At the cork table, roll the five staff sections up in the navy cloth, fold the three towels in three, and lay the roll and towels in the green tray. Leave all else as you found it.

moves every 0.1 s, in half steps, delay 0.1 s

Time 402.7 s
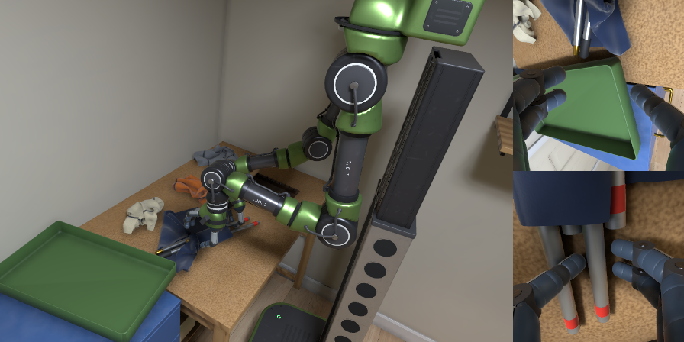C531 R503728517498600503437496578024t500479645i512520647m488520647e570634526 L474685450459588525562547438059t500539645i512462647m488462647e567637419

hold
hold
R504500499t500502501i500497500m500496500
Rt500504500i500495500m500495500
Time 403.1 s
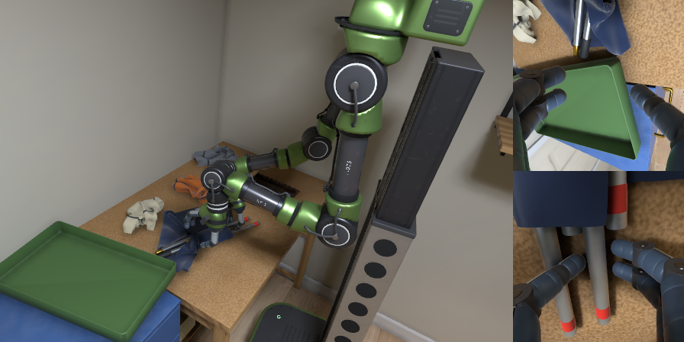C531 R503728517498600503437496578024t500479645i512520647m488520647e570634526 L474685450459588525562547438059t500539645i512462647m488462647e567637419

R504500496t500505500i500495500m500495500
R504498496t500505500i500495500m500495500
Rt500505500i500495500m500495500
Rt500499500i500498500m500499500
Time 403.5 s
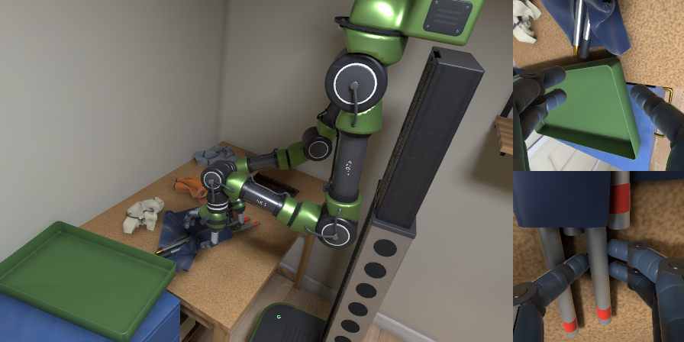C531 R503728516498600503437496578014t500484646i512515647m488515647e571634526 L474685450459588525563547438059t500539645i512462647m488462647e567637419

Rt500508496i500494497m500494497
Rt500516493i500488495m500488495
Rt500521490i500484493m500484493
hold
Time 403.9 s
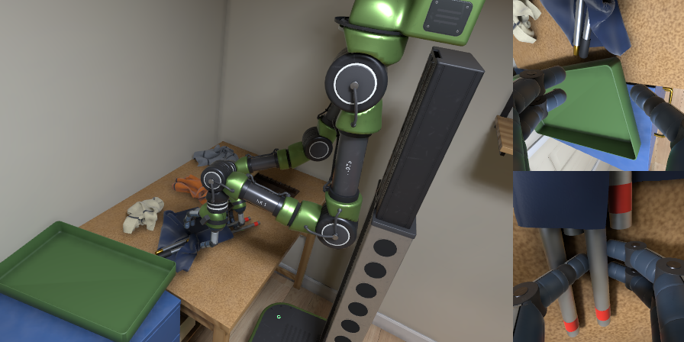C531 R503728516498600503437496578011t500485645i512513646m488514646e571634526 L474685450459588525562547438059t500539645i512462647m488462647e567637419

Rt500512495i500490496m500489496
Ri500492497
Rt500492506i500504504m500504504
Rt500495505i500502503m500501503
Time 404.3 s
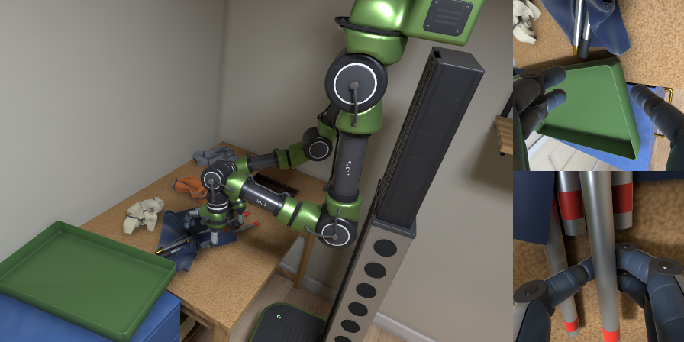C531 R503728516498600503437496578000t500498641i512504643m488504644e571634526 L474685450459588525562547438059t500539645i512462647m488462647e567637419

Rt500497504i500500502m500500502
Rt500499501i500499500m500499500
Rt500508496i500493497m500493497
Rt500516491i500487494m500487494
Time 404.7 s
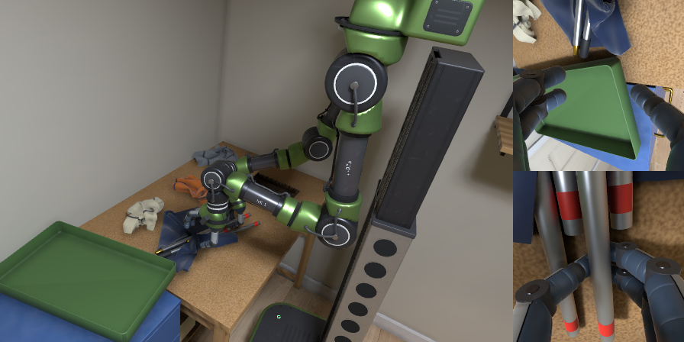C531 R503728516498600503437496578000t500493645i512506646m488506646e571634526 L474685450459588525562547438059t500539645i512462647m488462647e567637419

Rt500518490i500486493m500486493
hold
Rt500513493i500490495m500489495
Rt500502498i500499498m500499498
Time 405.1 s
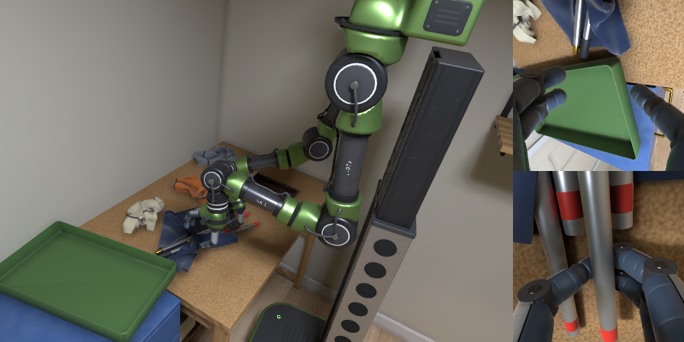C531 R503728516498600503437496578000t500498643i512503645m488502645e571634526 L474685450459588525563547438059t500539645i512462647m488462647e567637419

Rt500488502i500511501m500511501
Rt500483503i500515502m500516502
Rm500514502
hold
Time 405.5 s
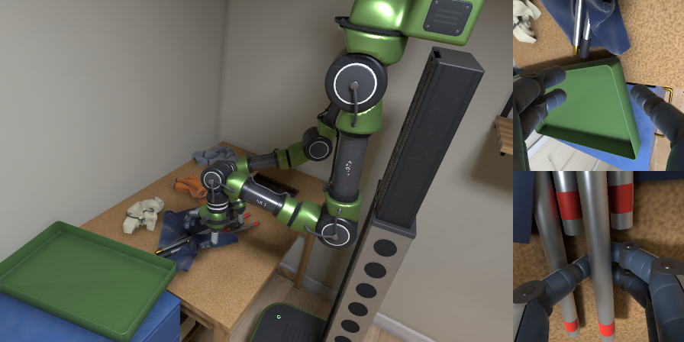C531 R503728516498600503437496578011t500486645i512513646m488514646e571634526 L474685450459588525562547438059t500539645i512462647m488462647e567637419

hold
R503498500t500498500
R503496500i500501500
hold
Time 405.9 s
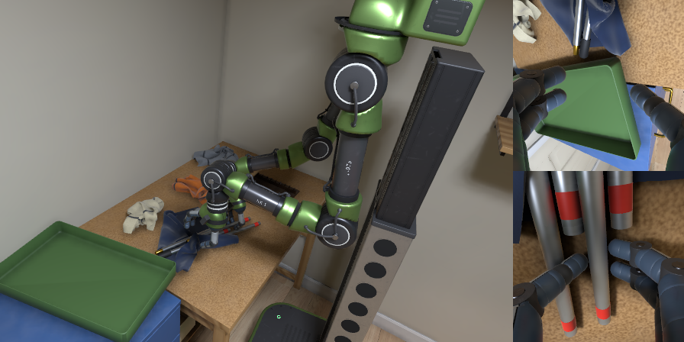C531 R503728516498600503437496578020t500481646i512518647m488519647e571634526 L474685450459588525562547438059t500539645i512462647m488462647e567637419

R503494500
R503494500
R500494500
R500496500
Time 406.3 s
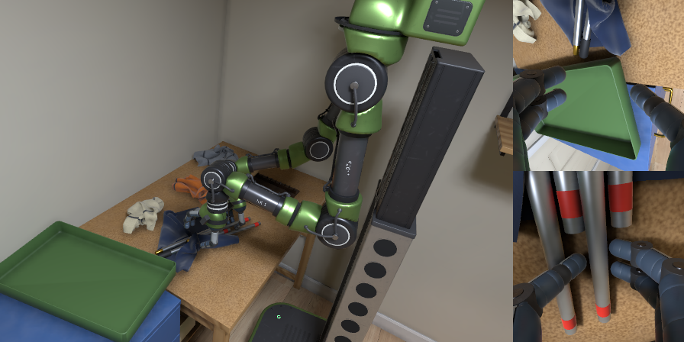C531 R503727516498600503437496578021t500480646i512518647m488519647e572634526 L474685450459588525562547438059t500539645i512462647m488462647e567637419

Rt500501500
hold
hold
R503498500t500505500i500495500m500495500
Rt500505500
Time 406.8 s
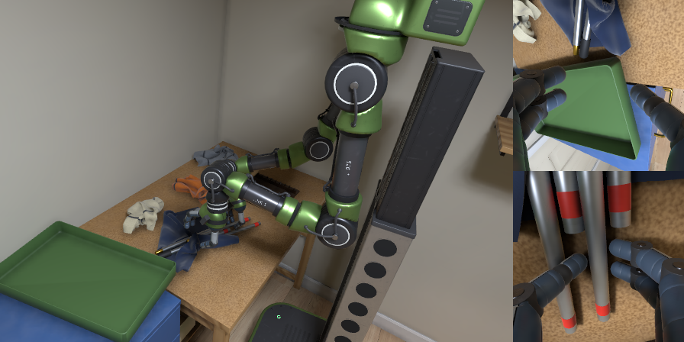C531 R503727516498600503437496578020t500481646i512518647m488519647e571634526 L474685450459588525563547438059t500539645i512462647m488462647e567637419

R503496500t500505500i500495500m500494500
Rt500501500i500499500m500494500
Rt500505498i500496498m500496498
Rt500511495i500491496m500493496
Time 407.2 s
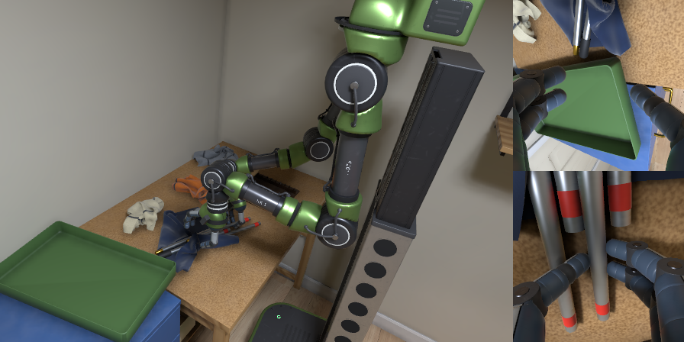C531 R503727516498600503437496578014t500484646i512515647m488514648e572634526 L474685450459588525562547438059t500539645i512462647m488462647e567637419

Rt500516492i500488495m500489495
Rt500515493
Rt500514494
hold
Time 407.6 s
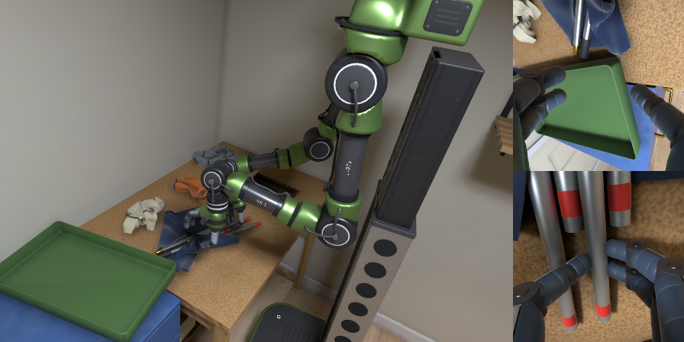C531 R503727516498600503437496578011t500486645i512514646m488514647e572634526 L474685450459588525562547438059t500539645i512462647m488462647e567637419

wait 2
R504496501t500516493i500486494m500486494
R509492506t500519491i500484493m500484493
R518486513
R526482520
R534476525
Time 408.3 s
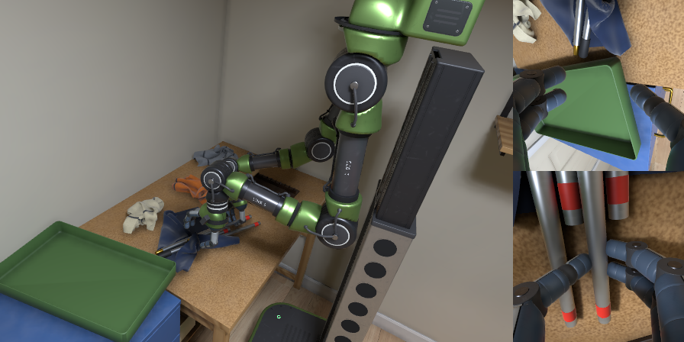C531 R505725518498600503437496578010t500486644i512514646m488514646e575635527 L474685450459588525563547438059t500539645i512462647m488462647e567637419

R538474530
R543472531503500503500
R543474531504498504500
R541474532504498504500
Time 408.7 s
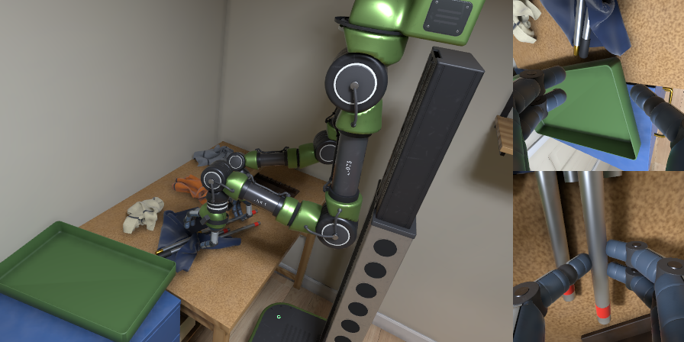C531 R511721523497600503437495578010t500486644i512514646m488514646e582636527 L474685450459588525562547438059t500539645i512462647m488462647e567637419

R543476534506498503500
R544476535506500503500
R545478534507500504500
R543482531
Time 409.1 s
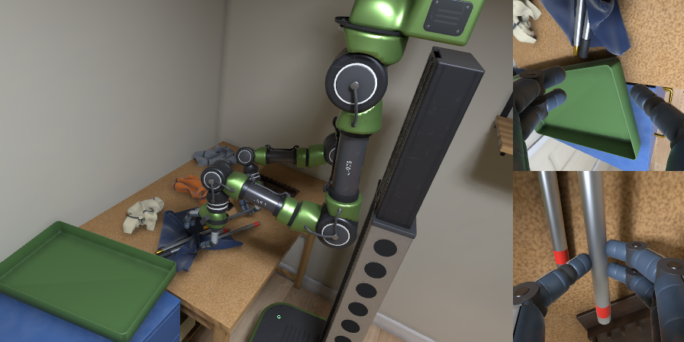C531 R518717528495600506437492577010t500486644i512514646m488514646e591637526 L474685450459588525562547438059t500539645i512462647m488462647e567637419

R537484525504498504500
R528488520
R520492514
R510496507501500501500
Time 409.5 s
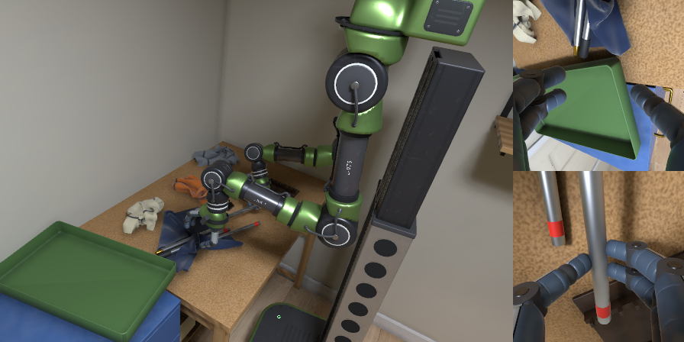C531 R524714533492599508436489576010t500486644i512514646m488514646e599638525 L474685450459588525562547438059t500539645i512462647m488462647e567637419

R506498503
hold
hold
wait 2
R506498506501498501500
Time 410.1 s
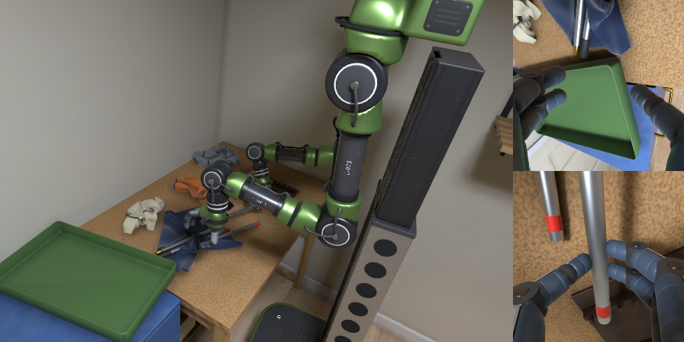C531 R525714534492599509436488576010t500486644i512514646m488514646e600638525 L474685450459588525562547438059t500539645i512462647m488462647e567637419

R511494517501496501500
R521490532501492501500
R531488548503486503500
R541486563504484507500
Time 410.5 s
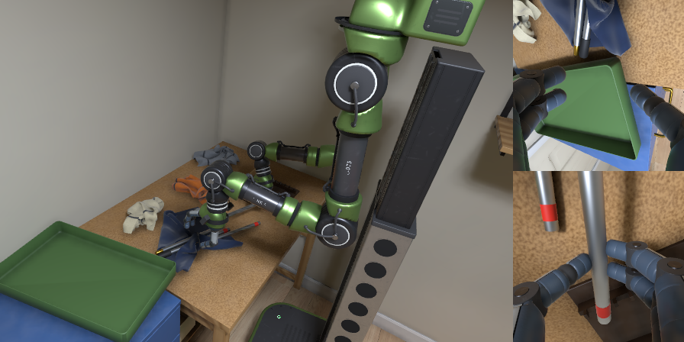C531 R527713538491599509433487573010t500486644i512514646m488514646e602637524 L474685450459588525562547438059t500539645i512462647m488462647e567637419

R550486572507482510500
R553488578509480511500
R554490579510478510500
R553494580510478507500
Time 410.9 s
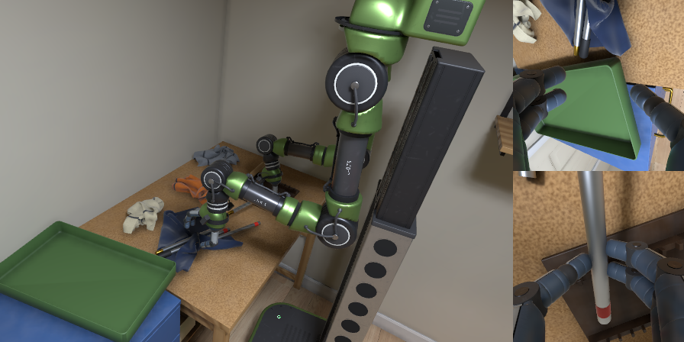C531 R534711549484598511427481566010t500486644i512514646m488514646e607637521 L474685450459588525562547438059t500539645i512462647m488462647e567637419

R553496583508480503500
R556500586506484500500
R560502590503488497500
R561506592501492496500
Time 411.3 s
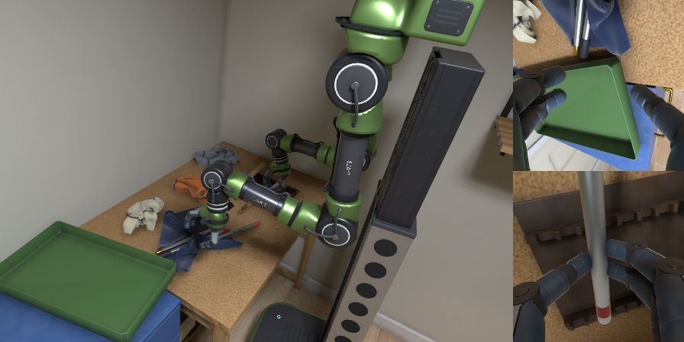C531 R545711566481597512420477556010t500486644i512514646m488514646e608637517 L474685450459588525562547438059t500539645i512462647m488462647e567637420

R560510590499492493500
R553514583497494492500
R544518572496494490500
R531530554496496490500
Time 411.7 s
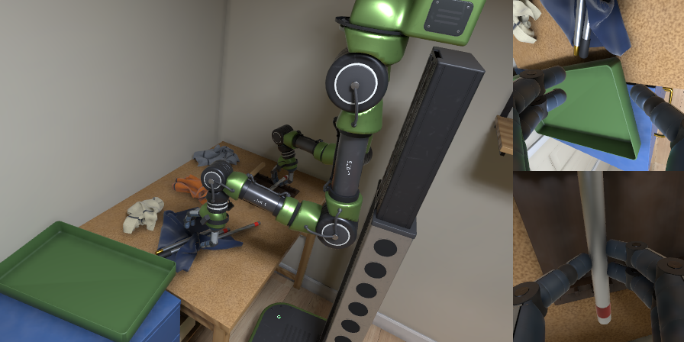C531 R554713580484598509417482553010t500486644i512514646m488514646e602637519 L474685450459588525562547438059t500539645i512462647m488462647e567637420

R520540537497498492500
R510540521497500494500
R504532510
R503520503
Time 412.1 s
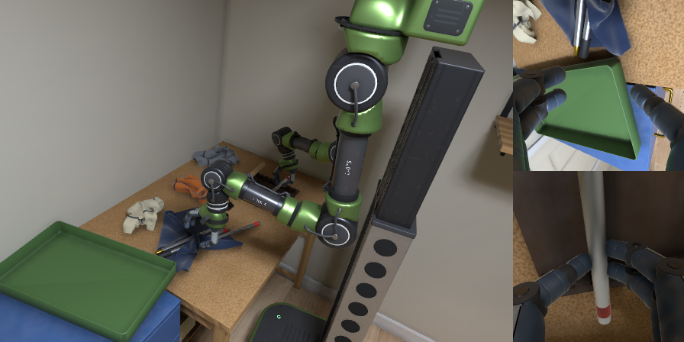C531 R556719585488599507416486553010t500486644i512514646m488514646e599638524 L474685451459588525562547438059t500539645i512462647m488462647e567637420

R503508500
hold
Rt500518493i500483493m500483493
hold
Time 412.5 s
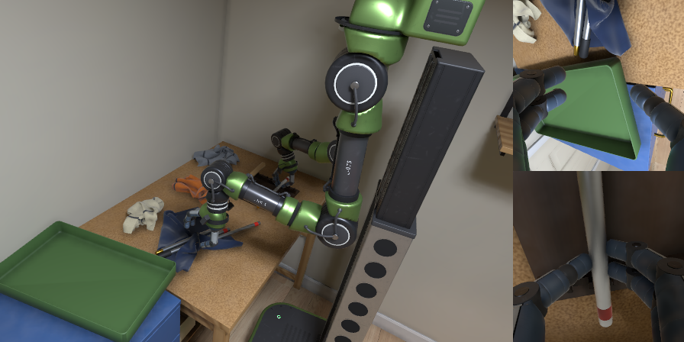C531 R556721585488599507416486553010t500487644i512514646m488514646e598638525 L474685450459588525562547438059t500539645i512462647m488462647e567637419

hold
Rt500509496i500491497m500491497
Rt500500499i500499500m500499500
Rt500498500i500501500m500501500
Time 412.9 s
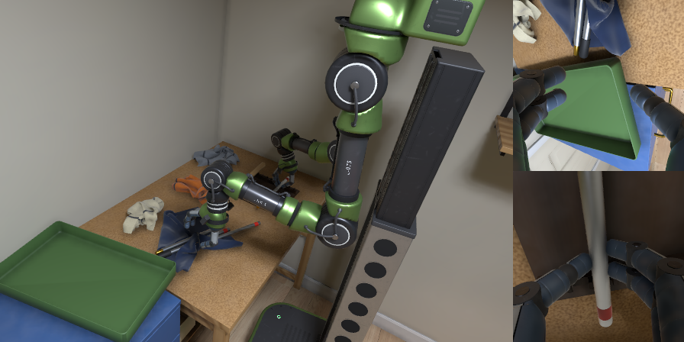C531 R556721585488599507416486553012t500486645i512515647m488515647e598638525 L474685450459588525562547438059t500539645i512462647m488462647e567637419

Rt500497500i500502500m500502500
Rt500496500i500503499m500503499
Rt500494500i500505499m500505499
Rm500505500
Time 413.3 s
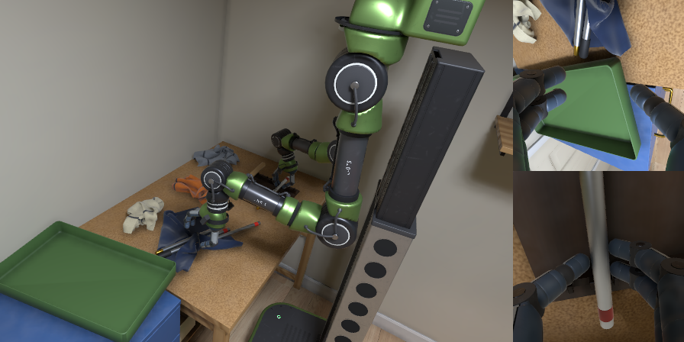C531 R557721585488599507416486553020t500481645i512519646m488519646e598638525 L474685451459588525562547438059t500539645i512462647m488462647e567637419

Rt500496501m500503500
hold
hold
Rt500499500
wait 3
R501490499
R501478499
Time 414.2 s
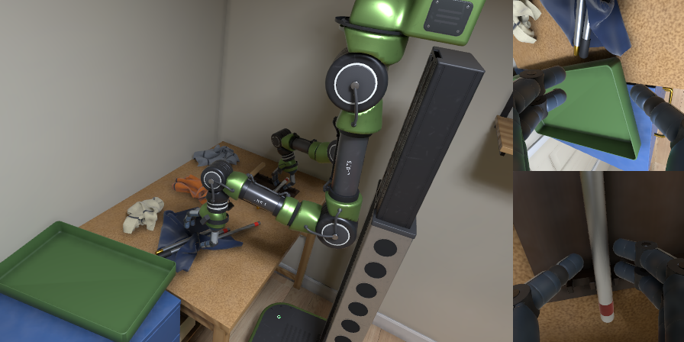C531 R557721585488599507416486553027t500477645i512522646m488522646e598638525 L474685451459588525562547438059t500539645i512462647m488462647e567637419

R501460496503498503500
R499450490507498504500
R491456477509502506500
R483468463507508507500
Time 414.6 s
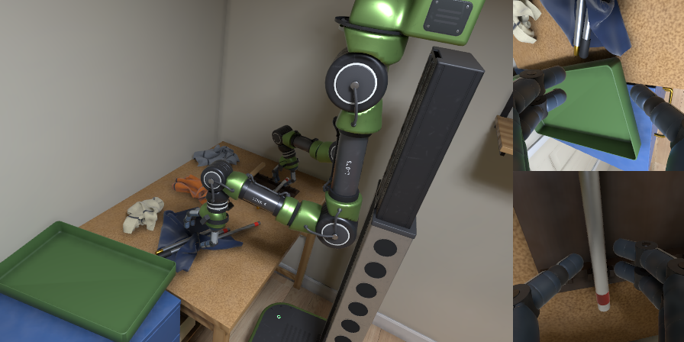C531 R556716585487599509416484552028t500477645i512522646m488522646e600638522 L474685451459588525562547438059t500539645i512462647m488462647e567637419

R471482444506512508500
R461486428503512508500
R451490413501514507500
R443492401499514507500
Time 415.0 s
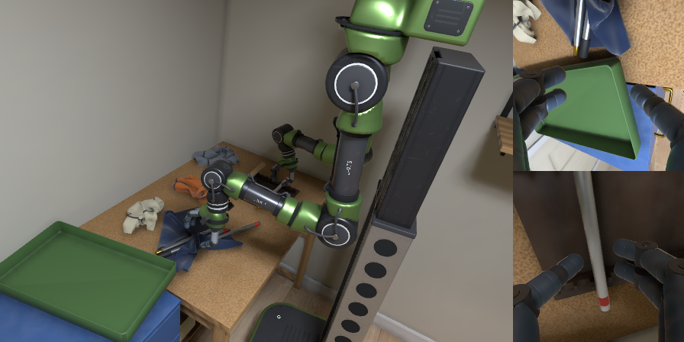C531 R552712577484598514420479556028t500477645i512522646m488522646e605637517 L474685450459588525562547438059t500539645i512462647m488462647e567637419

R439494394497514506500
R436494391497514503500
R439496394494512500500
R440498398494512497500
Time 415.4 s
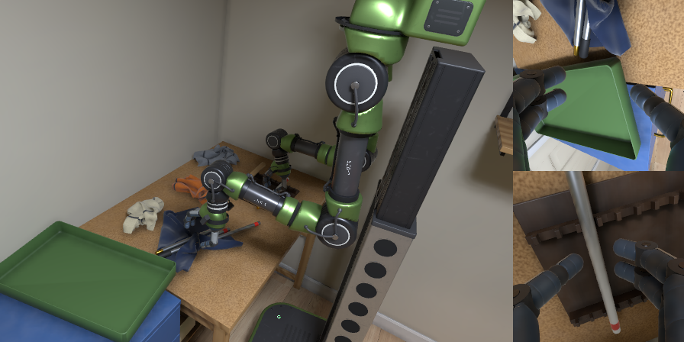C531 R541710560482597515425477562028t500477645i512522646m488522646e610636518 L474685450459588525562547438059t500539645i512462647m488462647e567637419

R444500406491512494500
R446502410490512493500
R449506413489512492500
R449510413490510493500
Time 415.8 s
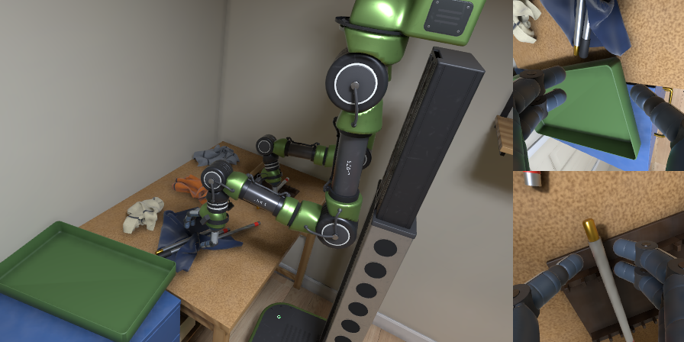C531 R530710541487598513430482569028t500477645i512522646m488522646e606637523 L474685450459588525562547438059t500539645i512462647m488462647e567637419

R447514414490510493500
R447518414491512494500
R450520414491512494500
R452522415491512494500
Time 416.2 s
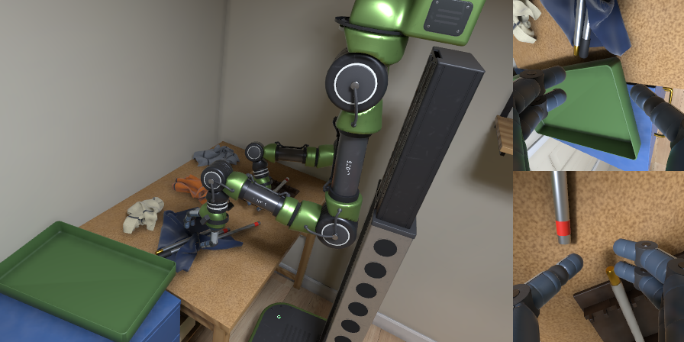C531 R523713528492599509433488573028t500477645i512522646m488522646e599638525 L474685450459588525563547438059t500539645i512462647m488462647e567637419

R454522421490512496500
R459522431492510497500
R469518449494508497500
R480512466
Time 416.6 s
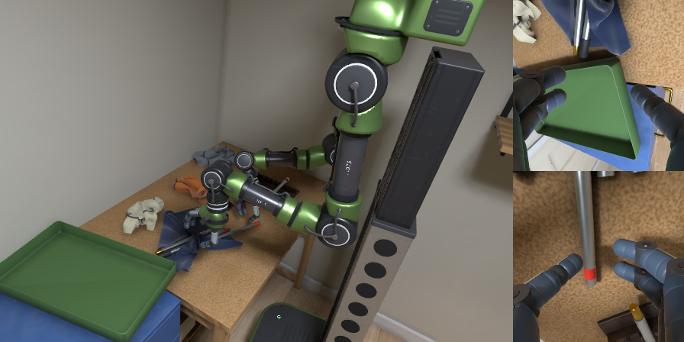C531 R514717514496600505439493579028t500477645i512522646m488522646e587637525 L474685450459588525563547438059t500539645i512462647m488462647e567637419

R490506482
hold
hold
hold
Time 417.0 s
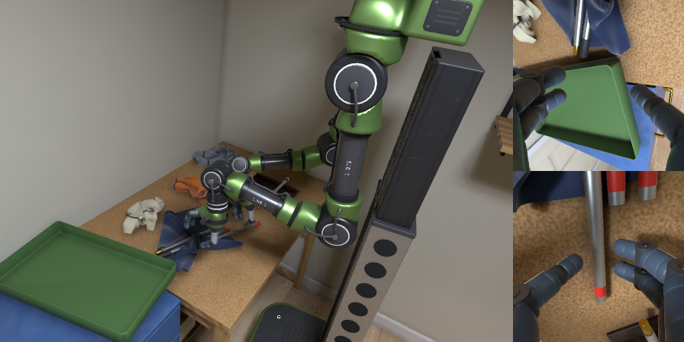C531 R512718510497600505440494580028t500477645i512522646m488522646e585637525 L474685450459588525563547438059t500539645i512462647m488462647e567637419

hold
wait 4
R499502499
R494504494499502499500
R489508489
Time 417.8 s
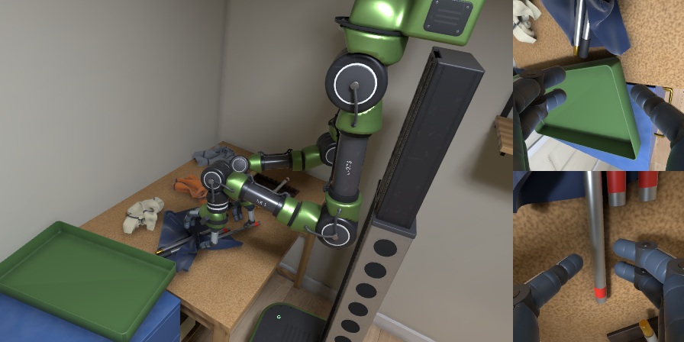C531 R511719510497600504440495580028t500477645i512522646m488522646e585637525 L474685450459588525562547438059t500539645i512462647m488462647e567637419

R484514485497504500500
R486520486497504500500
R490526490497504500500
R496530496
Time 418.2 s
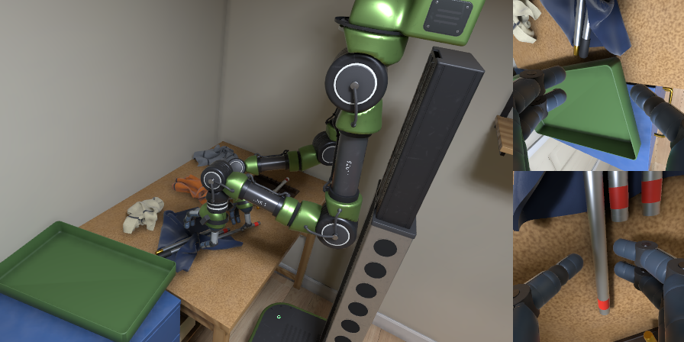C531 R509721508498600503442496581028t500477645i512522646m488522646e582636525 L474685450459588525563547438059t500539645i512462647m488462647e567637419

R499530499500502500500
R500524500
R501518499
hold
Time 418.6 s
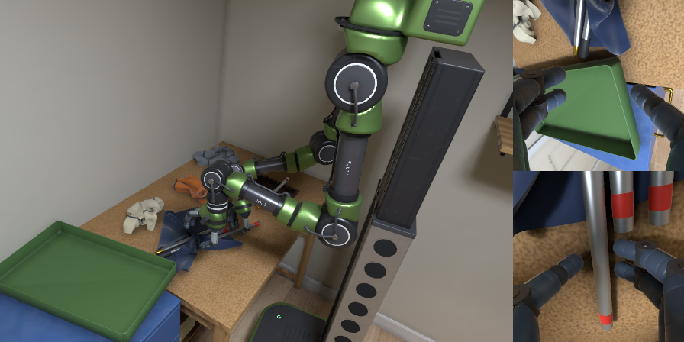C531 R508727507498600503442496582028t500477645i512522646m488522646e578636525 L474685450459588525562547438059t500539645i512462647m488462647e567637419

hold
hold
Rt500504500i500496500m500497500
Rt500505500m500496500
Ri500496500
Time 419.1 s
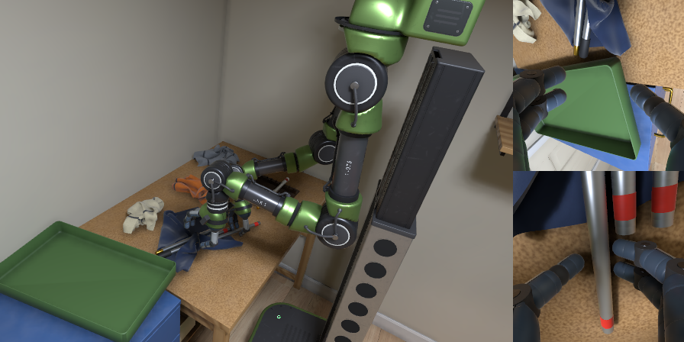C531 R508727507498600503442496582024t500479645i512520646m488521646e578636525 L474685450459588525562547438059t500539645i512462647m488462647e567637419

Rt500505500i500496500m500496500
Rt500505500i500496500m500496500
Rt500505500i500496500m500496500
Rt500505500i500495500m500496500
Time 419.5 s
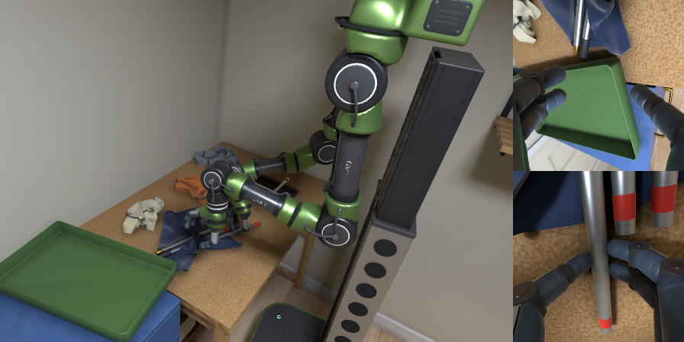C531 R508727507498600503442496582014t500485645i512516646m488516646e578636525 L474685450459588525563547438059t500539645i512462647m488462647e567637419

Rt500499500i500501500m500499500
Rt500505498i500496499m500497499
Rt500511495i500492496m500493497
R501500501t500515493i500488495m500489496
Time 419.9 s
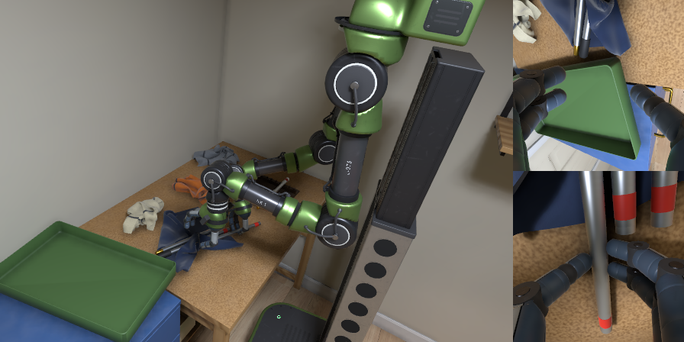C531 R508727507498600503442496582011t500487645i512515647m488515646e578636525 L474685450459588525562547438059t500539645i512462647m488462647e567637419

Rm500489496
Ri500488496
Rt500512495
hold
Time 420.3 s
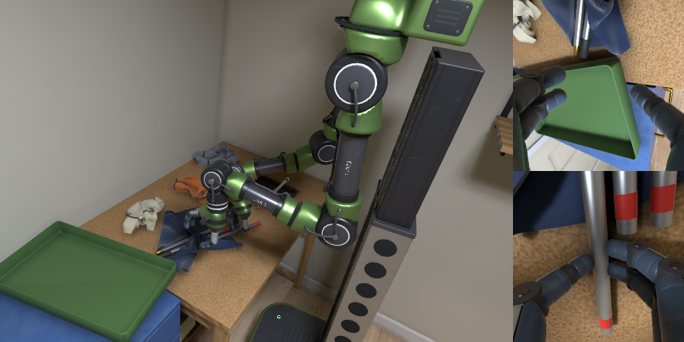C531 R508727507498600503442496582010t500488644i512515646m488515646e578636525 L474685450459588525562547438059t500539645i512462647m488462647e567637419

Ri500488495
hold
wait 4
R506496503t500516493i500484494m500485494
R511492506t500517492i500483493m500484493
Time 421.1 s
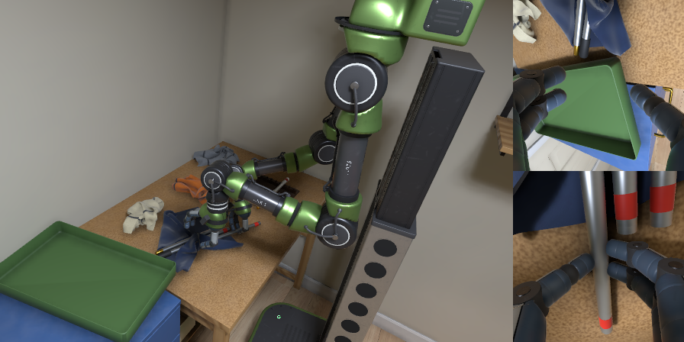C531 R508727507498600503442496582009t500488644i512515646m488515646e578636525 L474685450459588525562547438059t500539645i512462647m488462647e567637419

R521484513
R530478518
R540474525
R544470529501498501500
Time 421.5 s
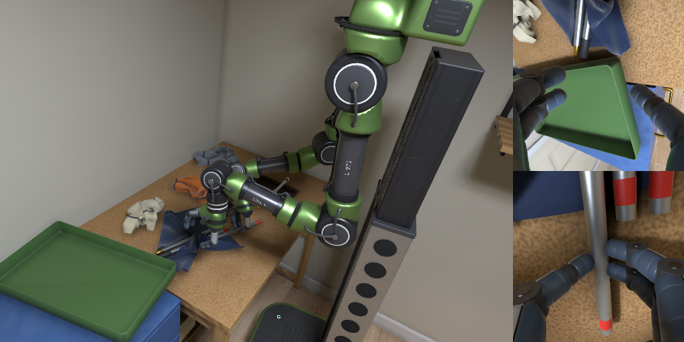C531 R511725509498600503442496582009t500488644i512514646m488514646e582636525 L474685450459588525563547438059t500539645i512462647m488462647e567637419

R547470532503496503500
R550470532507496504500
R550472532507496504500
R550472532507496504500
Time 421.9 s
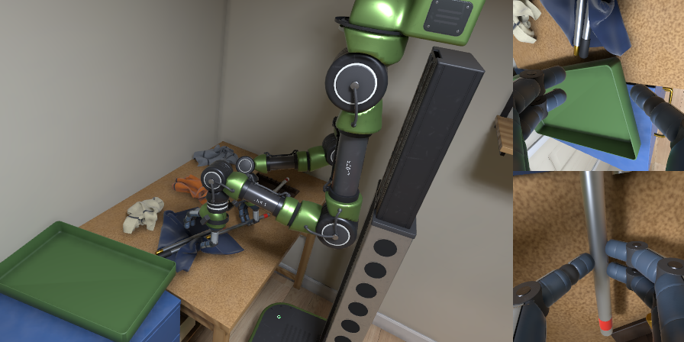C531 R518720515496600504441494581009t500488644i512514646m488514646e592637526 L474685450459588525562547438059t500539645i512462647m488462647e567637419

R545476531507496504500
R541480527507496504500
R533484521
R523488514503498503500
